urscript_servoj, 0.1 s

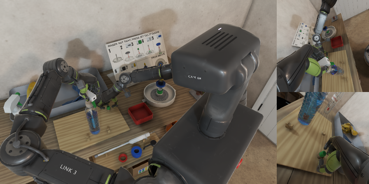R joints 71 30 -94 59 113 -36 -47, 606 -125 826, 4 6 -100, 51 86 7, 22, tips 17 21 106, 16 73 108, 6 44 74, -10 40 66, -22 39 59. L joints 97 26 -87 78 116 -68 -39, 519 20 1087, 0 1 -100, -4 100 1, 22, tips 16 -27 124, 22 -64 126, 4 -64 125, -13 -63 122, -27 -61 109. Torso joints 453. Base. Camera -39 350 1694, 48 -55 -68, -75 -67 1
servoj([1.2379, 0.5200, -1.6366, 1.0343, 1.9672, -0.6338, -0.8236]) # right
rq_move(196) # right
set_thumb([0.017, 0.021, 0.106]) # right
set_index([0.016, 0.073, 0.108]) # right
set_middle([0.006, 0.044, 0.074]) # right
set_ring([-0.010, 0.040, 0.066]) # right
set_little([-0.022, 0.039, 0.059]) # right
servoj([1.6861, 0.4546, -1.5098, 1.3580, 2.0266, -1.1834, -0.6747]) # left
rq_move(197) # left
set_thumb([0.016, -0.027, 0.124]) # left
set_index([0.022, -0.064, 0.126]) # left
set_middle([0.004, -0.064, 0.125]) # left
set_ring([-0.013, -0.063, 0.122]) # left
set_little([-0.027, -0.061, 0.109]) # left
set_torso([0.453])
set_base([0.000, 0.000, 0.0000])

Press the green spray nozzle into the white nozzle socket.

servoj([1.2385, 0.5220, -1.6382, 1.0382, 1.9649, -0.6319, -0.8201]) # right
set_thumb([0.016, 0.021, 0.106]) # right
set_index([0.016, 0.073, 0.107]) # right
set_middle([0.006, 0.044, 0.075]) # right
set_little([-0.021, 0.039, 0.060]) # right
servoj([1.6852, 0.4556, -1.5092, 1.3589, 2.0269, -1.1816, -0.6757]) # left
rq_move(236) # left
set_thumb([0.014, -0.059, 0.111]) # left
set_index([0.020, -0.044, 0.118]) # left
set_middle([0.005, -0.054, 0.121]) # left
set_ring([-0.012, -0.058, 0.121]) # left
set_little([-0.026, -0.058, 0.108]) # left
set_base([0.000, 0.000, -0.0001])
